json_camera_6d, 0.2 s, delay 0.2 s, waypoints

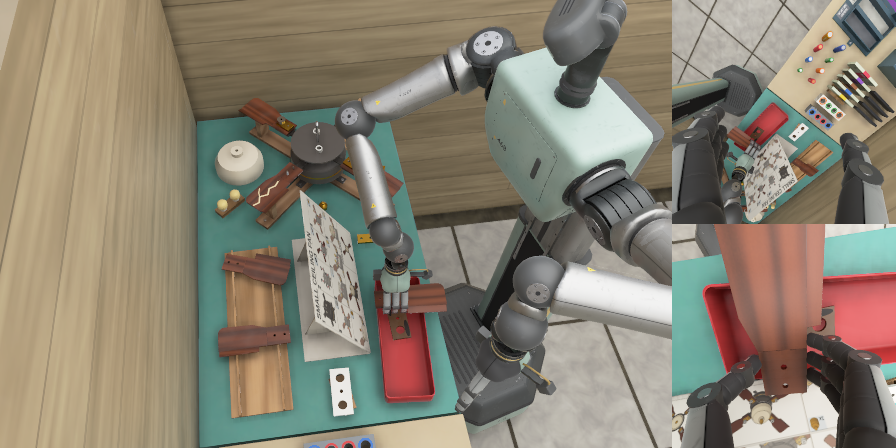R 156 203 1652, 2 63 78, 5 78 -63, 49, tips 0 -35 145, 23 32 147, 0 32 147, -23 32 147. L 279 280 1094, 1 56 83, -74 56 -37, 126, tips 0 76 145, 23 -74 147, 0 -74 147, -23 -74 147. Base. Camera 1565, 0 -56 -83
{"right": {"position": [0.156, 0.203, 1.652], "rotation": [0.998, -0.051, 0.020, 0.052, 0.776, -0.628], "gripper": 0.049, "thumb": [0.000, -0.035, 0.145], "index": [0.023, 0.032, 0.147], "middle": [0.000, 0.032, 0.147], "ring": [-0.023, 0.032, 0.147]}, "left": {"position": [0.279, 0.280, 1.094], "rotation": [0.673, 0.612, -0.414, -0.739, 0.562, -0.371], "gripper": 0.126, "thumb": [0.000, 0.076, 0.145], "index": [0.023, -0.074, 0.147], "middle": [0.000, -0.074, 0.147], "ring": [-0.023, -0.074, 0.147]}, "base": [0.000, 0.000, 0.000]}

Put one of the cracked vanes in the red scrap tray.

{"right": {"position": [0.157, 0.197, 1.641], "rotation": [0.999, -0.048, 0.024, 0.053, 0.781, -0.623], "gripper": 0.035, "thumb": [0.000, -0.019, 0.141], "index": [0.023, 0.024, 0.145], "middle": [0.000, 0.024, 0.145], "ring": [-0.023, 0.023, 0.145]}, "left": {"position": [0.280, 0.280, 1.094], "rotation": [0.670, 0.615, -0.416, -0.743, 0.559, -0.369], "gripper": 0.126, "thumb": [0.000, 0.076, 0.145], "index": [0.023, -0.074, 0.147], "middle": [0.000, -0.074, 0.147], "ring": [-0.023, -0.074, 0.147]}, "base": [0.000, 0.000, 0.000]}
